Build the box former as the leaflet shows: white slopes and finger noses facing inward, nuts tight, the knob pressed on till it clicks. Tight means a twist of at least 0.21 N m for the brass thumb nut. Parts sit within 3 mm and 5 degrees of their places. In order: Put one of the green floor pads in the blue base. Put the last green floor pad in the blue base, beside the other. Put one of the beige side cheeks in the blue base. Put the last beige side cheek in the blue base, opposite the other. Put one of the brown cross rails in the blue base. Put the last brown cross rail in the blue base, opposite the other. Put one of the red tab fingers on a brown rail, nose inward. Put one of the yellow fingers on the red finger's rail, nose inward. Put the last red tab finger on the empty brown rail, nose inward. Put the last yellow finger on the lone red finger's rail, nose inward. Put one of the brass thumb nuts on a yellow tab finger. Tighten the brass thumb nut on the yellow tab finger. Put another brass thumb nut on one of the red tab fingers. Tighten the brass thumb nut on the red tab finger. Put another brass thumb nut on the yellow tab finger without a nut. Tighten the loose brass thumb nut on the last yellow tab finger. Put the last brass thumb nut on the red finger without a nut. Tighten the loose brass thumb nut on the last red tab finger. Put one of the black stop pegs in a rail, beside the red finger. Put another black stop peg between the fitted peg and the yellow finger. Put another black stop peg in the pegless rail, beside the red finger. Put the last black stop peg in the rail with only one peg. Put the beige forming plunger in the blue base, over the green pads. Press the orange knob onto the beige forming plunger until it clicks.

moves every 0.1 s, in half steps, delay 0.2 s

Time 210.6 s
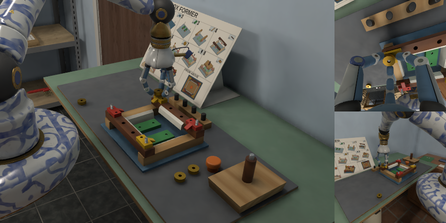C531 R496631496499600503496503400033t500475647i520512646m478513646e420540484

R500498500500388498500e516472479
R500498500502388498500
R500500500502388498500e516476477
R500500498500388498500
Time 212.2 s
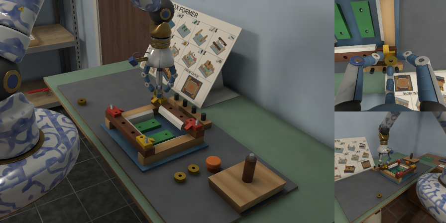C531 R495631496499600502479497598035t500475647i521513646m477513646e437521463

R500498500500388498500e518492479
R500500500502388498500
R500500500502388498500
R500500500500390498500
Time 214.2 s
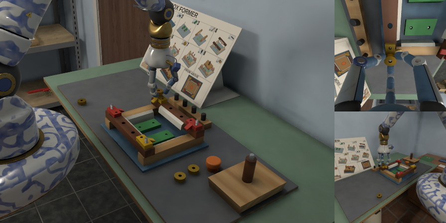C531 R495631495499600502400499506025t500480647i518509647m482511647e446518453

R500498500500612502500
R500498502500612502500
R502498500500612502500i478492488
R502498500500612502500e477510528
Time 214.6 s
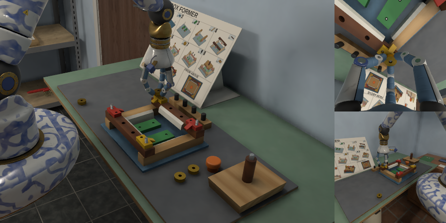C531 R495631495499600502446497584022t500482646i518508646m483511647e440520459

R502498500500612502500
R504498500500612502500
R504498500500614504500m519485488
R504498498500612502500
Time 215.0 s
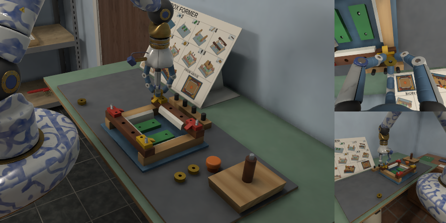C531 R495631496499600503517498599022t500482646i517508646m483511646e437521463

R504498498498612502500e475518530
R504498498498612502500i478493488
R504498496500612502500
R504498496500612502500
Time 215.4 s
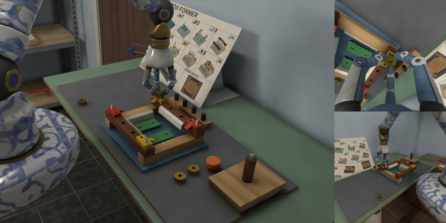C531 R495631496498600502590501544022t500482646i517508646m483511646e431525470

R503498494500614502500e477522528
R503498494498614502500
R503498494498614502500
R503498494500612502500
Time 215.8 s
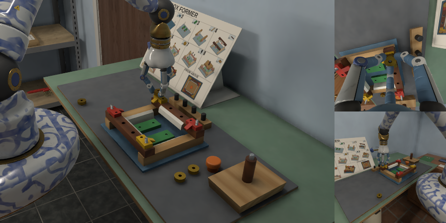C531 R495631496498600503596502472022t500481646i517509646m483510646e428529474

R501498494500612500500i478494489m519486488e480526524
R501498494498612502500
R500498496498612502500
R500498496498614502500
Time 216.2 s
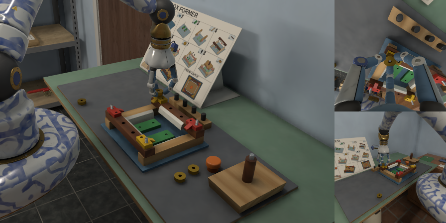C531 R495631496499600503542503409022t500481646i516508646m482509646e424534480

R498498496498612502500e484530521
R498498496500612502500i481493490m521488488
R498498498500614502500e484538523
R498496498498610502500e484542525
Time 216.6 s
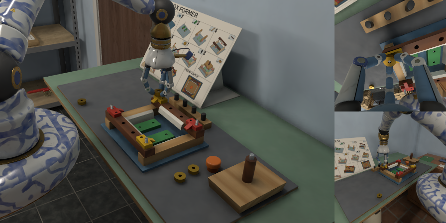C531 R496631496499600502460502408022t500481646i515509646m481508646e421540484

R500496500498600502500
R500498500500584502500
R500496498500550502500
hold
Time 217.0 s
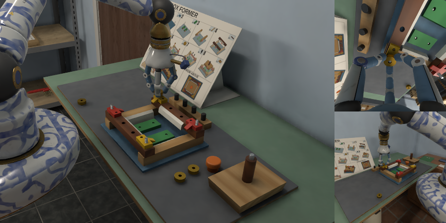C531 R495631496499600502404500473022t500482646i515510646m481509647e417548489

R500498500500502500500t500513494i485493492m519490489
Rt500510496i488494494m516491492
Rt500508497i491496496m513493494
R500496500500498500500t500503499i497498499m504497499
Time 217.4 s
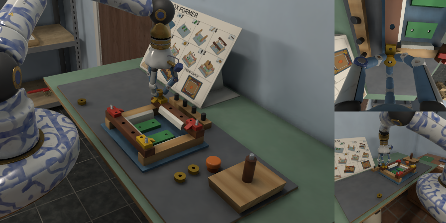C531 R495631496499600502401499487022t500482646i515510646m481510647e417549489

R500498500500492500500t500500499i500500499m499500500e500504502
R500498500500462500500t500499500i501500500m499500500e500496498
R500498500500430498500t500498499i501501499m499501499
R500500500500406498500t500498500i502501500m499501500e507478489
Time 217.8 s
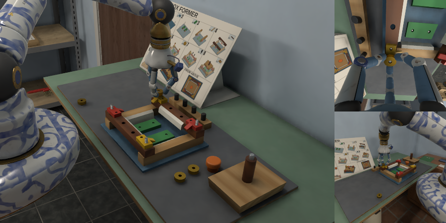C531 R495631496499600502402499481025t500481646i516511647m479510648e418548489

R500500498500392498500t500497500i503502500m497502500
R500500500500388498500t500497500m497502499e509474485
R500498500502386498500i503501500m499501500
R498498500502386498500m501501500e512472483
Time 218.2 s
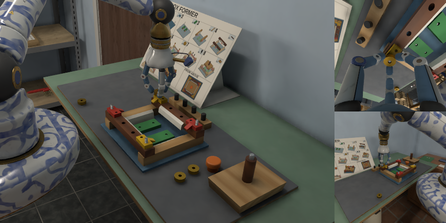C531 R496631496499600502439501421031t500477646i519512646m477511647e419543486

R500500498500388498500t500499500i502500500
R500500500500386498500
R500498500502386498500e514472477
R500498500502388498500
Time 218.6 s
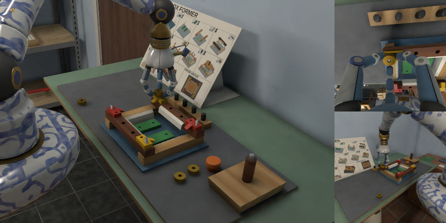C531 R495631496499600502508502400034t500476646i521513646m477512647e421538483

R500500500500386498500
R500500500500386498500
R500498500502386498500e518476475
R500498500502386498500
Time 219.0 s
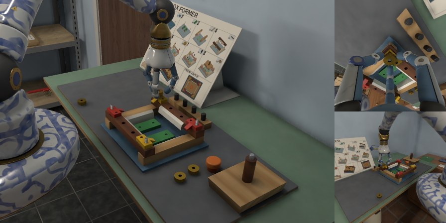C531 R495631496499600502581502441034t500475646i521513646m477512647e425532478

R500500500500386498500
R500500500500388498500e520480476
R500498500500388498500
R500498500502388498500
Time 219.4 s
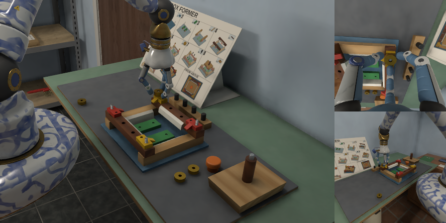C531 R495631496499600502597501523034t500475646i521513646m477512647e429527472

R500500500502386498500e520486476
R500500500500386498500
R500500502500388498500
R500498500500386498500
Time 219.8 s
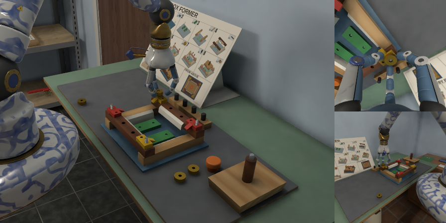C531 R496631495499600503547498588034t500475646i521513646m477512647e434523466

R500498500500386498500e518490477
R498500500500388498500
R500500500502388498500
R502498500502386498500
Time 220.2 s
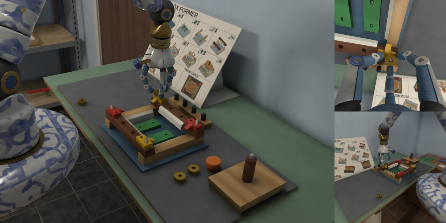C531 R495631496499600502455498589034t500475646i521513646m477512647e440520460

R500500500500386498500e518496479
R498500500500388498500
R500500500500390498500
R500498500502400498500
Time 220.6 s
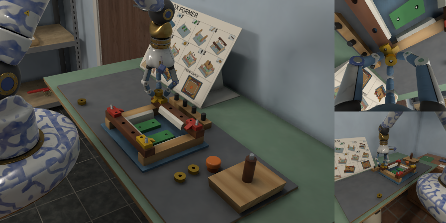C531 R495631496499600502406498534034t500475646i521513646m477512647e443519456

R500500500502414498500
R500500500500450498500
R500500500500482500500
hold
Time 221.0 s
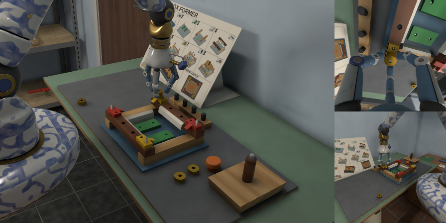C531 R495631496499600502408500461034t500475646i521513646m477512647e447519451

hold
R500498500500502500500t500502500i498499500m504499499e507498493
R500498500500504500500t500504500i496497500m506497499e509498489
Rt500504500e507500493
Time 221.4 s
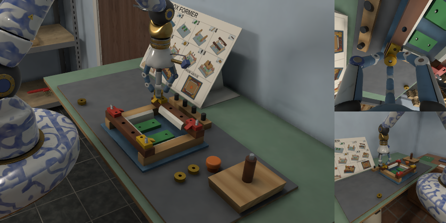C531 R495631496498600502411500454034t500475646i521513646m477512647e449519450

R500500500500508500500t500504500i496497500m504498500
R500500500500538500500t500504500i496498500m499500500
R500500500500570502500t500501500i499500500m501499500
R500500500500594502500t500506498i491496496m509495496
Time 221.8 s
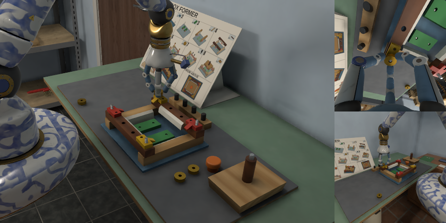C531 R495631496499600502408500461026t500479647i518510647m481511647e449518450

R498500500500606502500t500511494i483492491m517490491
R500500500500612502500t500515492i478490487m521487487
R500500500500614502500t500514493m520488488
R500498500498614502500t500513494
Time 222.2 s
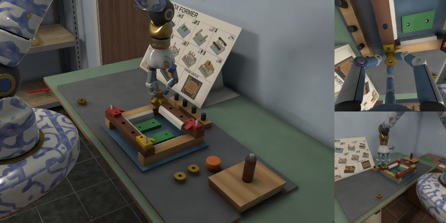C531 R495631495499600503405498531023t500481646i518508646m483510646e445519453

R500498500498612504500i478492488
R502498500500612502500e478506526
R502498500500612502500i478493488m519488489
R502498500500612502500
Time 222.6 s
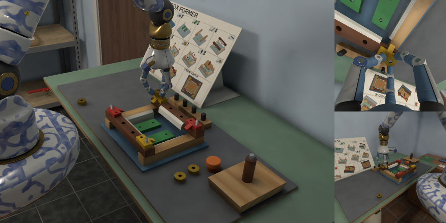C531 R495631495498600502461497592022t500482645i518508646m483510646e441520458

R502498500500614502500
R502498500500614502500e475512528
R502498498498614502500
R502498498498614502500i477494488
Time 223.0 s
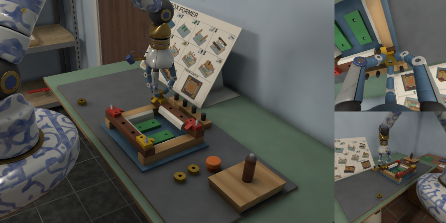C531 R495631496499600503543498590022t500482646i518508646m483510646e436522464

R504498498500614502500
R504498496500612502500
R504498496500614502500e477520528
R502498496500614502500
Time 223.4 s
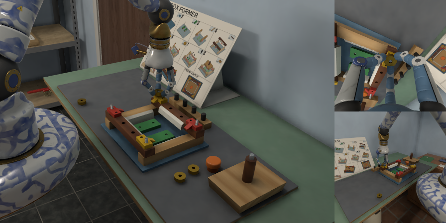C531 R495631496499600502596501527022t500481646i517508646m483510646e432525469

R502498496498614502500
R503498494498612502500
R503498494500612502500t500514493i477495488
R503498494500614502500e479526528
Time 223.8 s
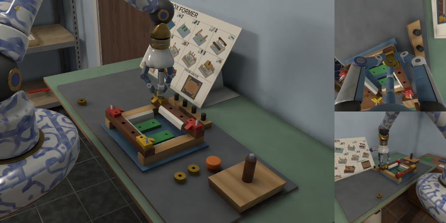C531 R495632496498600502589503454022t500481646i517508646m483509646e428528474

R503498494498614502500
R500498496498612502500
R501498494498614502500
R501498494498614502500
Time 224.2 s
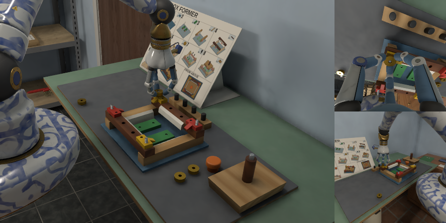C531 R495632496498600503525503403022t500481646i516509646m482509646e424534479

R500498496498614502500e482532523
R498498496498614502500i480494489m521491489e480540526
R498498496498610502500e482540525
R500498498500602502500
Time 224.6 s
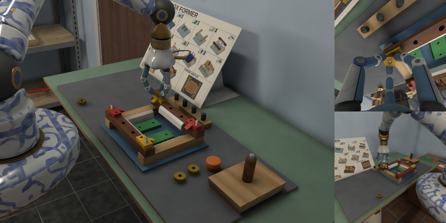C531 R496632496498600503443501418022t500481646i515509646m481509646e421540484

R500496498500586502500
R500496498500550500500
hold
Rt500507497i485496493m516494493
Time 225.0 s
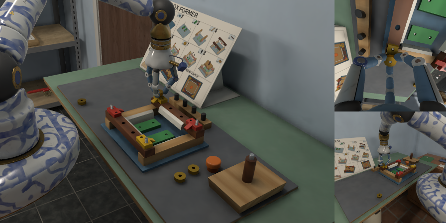C531 R495632496498600503402499479022t500482645i515510646m481510646e418546488

Rt500508496i484496492m517493492
Rt500510495i482495491m520492490
Rt500508497i485496493m517493492
R498496498
R498494498
Rt500508496m518493492
Rt500510495i483495491m520492490
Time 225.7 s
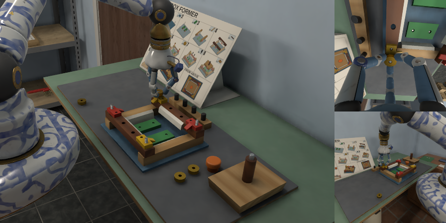C531 R495632496499600503401499486023t500482646i516510646m481510647e418546488

Rt500511494i481494490m522492489
Rt500513493i479492488m524490487
Rt500506497i489496495m512495494
Rt500499500i500500501m500499500
R498496498500482500500i501501500m499500500e500500500
R498496498500450500500t500498500i501501500m499501500
R498498500500424500500t500498500i502501499m499502499
R500500500500408498500t500498500i503502500m499502500e507480489
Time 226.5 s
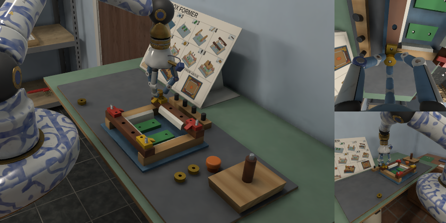C531 R495631495499600503405500469027t500479646i517511646m479510647e418546488

R500500500500400498500t500498500i503502500m498502500
R500498500500398498500m499501500
R500498500502398498500e510474483
R500500500502396498500
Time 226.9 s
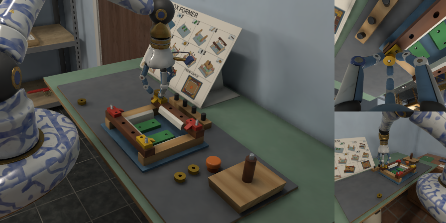C531 R495631496498600502441501419032t500477646i519512646m477512647e420542485

R498500500500396498500t500501499
R500500498500398498500i501500500e512476481
R500500500502398498500t500499500
R500498500502398498500t500500501i501500500
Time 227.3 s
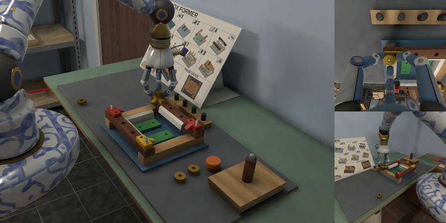C531 R495631495499600502524502403033t500476646i520513646m477513647e423535480

R500498500500398498500t500500501e514478479
R500500500500398498500i501500500
R500500502500402498500m501500500
R500498498502414498500t500499500e514482481
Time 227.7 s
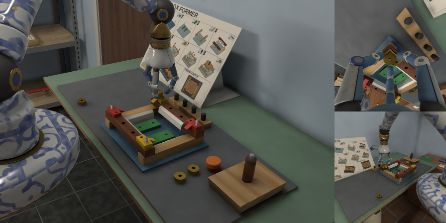C531 R495631495499600502579502439034t500475647i521513646m477513647e426531477

R500498498500440500500
R500500500500472500500
hold
hold
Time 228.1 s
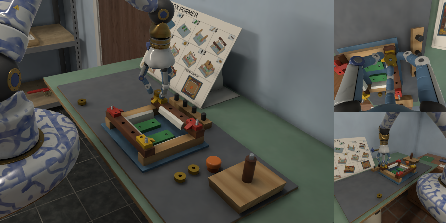C531 R495631495499600502599501489034t500475647i521513646m478513647e429527473

R498498500500500500500
R498500502t500506500i496497500m505497500
R500504504500502500500
R500504504t500506500
R500502502500504500500i496497500m505497500
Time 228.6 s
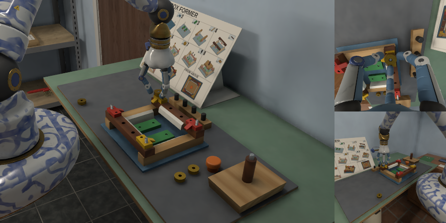C531 R495631496499600502600501491033t500476647i521512646m479512647e429527473

R500500500500520500500t500505498i496497498m506497497
R500500500500548502500t500511495i488493494m513492493
R500500502500572502500t500517492i481490489m519488488
R500500502500588502500t500517492i480490489m519486488
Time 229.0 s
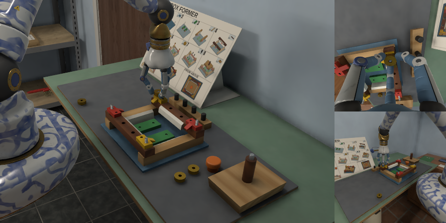C531 R495632496499600502599501484025t500480647i518510647m482511647e428528473

R500500500500598502500t500516492e480524524
R500498500498600502500
R500498500498600502500
R500498500500600500500m517484488
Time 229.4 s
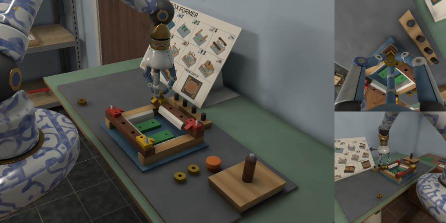C531 R495632496498600503570503429023t500481647i517509646m484511646e426532477

R500498500500600500500
R502498500498600502500i478493489m515483489e486528523
R502500498498594502500
R502500496500586502500i474497488m514486490
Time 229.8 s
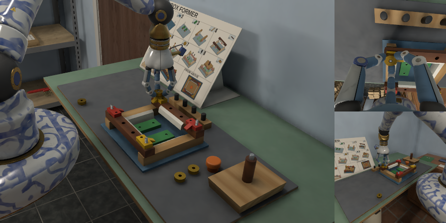C531 R495632496499600503503503400022t500481646i520507646m485511646e422536481

R500498498500562500500i476501489m515482489
R500498498500528500500i476505490m513479489
Ri475507490m512477489
R498498498500502500500
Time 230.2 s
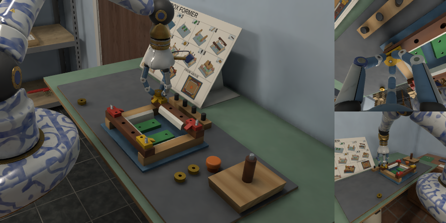C531 R495632496499600503444502417022t500482646i519501645m487514646e420541485

Ri474509490m511475489
hold
Rt500508497i488500496m507488495
Rt500501500i501498500m501501500
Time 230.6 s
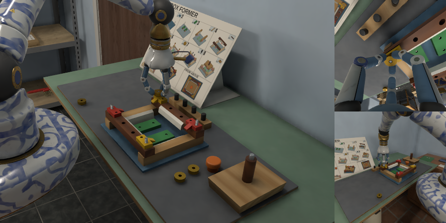C531 R495632496499600503443502418021t500482646i519502645m486514646e420541485

Rt500499500i501499500
Rt500499500i501501500m499501500
Rt500499499i501502499m498501499
Rt500498499i501502499m497501499
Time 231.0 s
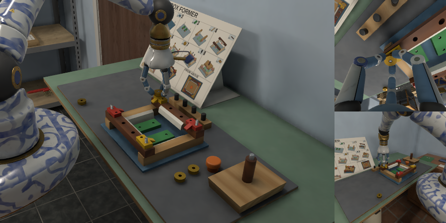C531 R495632496499600503443502418025t500480647i521501646m486515646e420541485

Rt500493499i505507500m493501500
Rt500493500i504510501m493500501
Rt500495500i502509501m494499501
Rt500499501i500506501
Rm498499500
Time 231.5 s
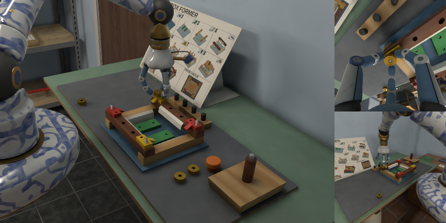C531 R495632496499600503443502418037t500473646i525509646m479516646e420541485

hold
R500490500500498500500i499501500
R498472500500496500500
R488460501500484500500e483482490
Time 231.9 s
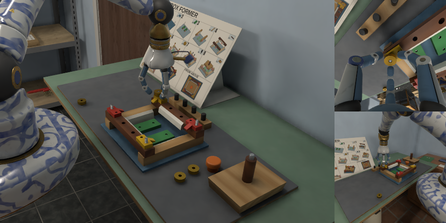C531 R495632496499600503443502418039t500473647i525513646m476514646e420540485

R473456506500466500500
R459468509498448500500
R451490510498434500500
R445504511500426500500
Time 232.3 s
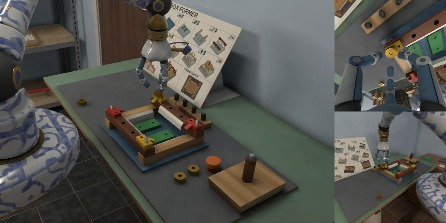C531 R492624497499600503455502411039t500473647i524514646m476514646e416537482

R443510511500424498500e466474479
R443514511500424498500e468478481
R445516513500426500500
R447516511498426500500
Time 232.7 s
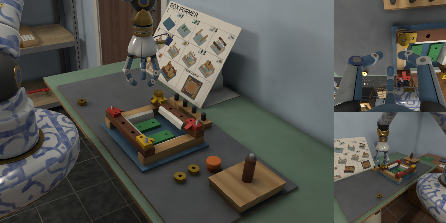C531 R481624499499600502506502400039t500473647i524514646m476514646e409530478

R445516511498426498500
R443516511500426500500
R445518511500426500500e486482481
R445518511500426500500e483486483
